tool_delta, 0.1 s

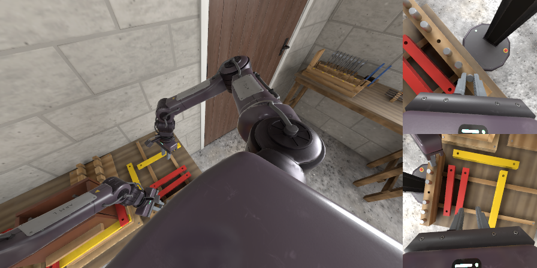R -186 638 336, -17 96 -20, -77 0 64, 27. L -202 749 109, 38 92 -7, -18 0 -98, 16. Base. Camera 810, 0 80 60, 100 0 0

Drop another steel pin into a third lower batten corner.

L506499487500500500484 B500500500
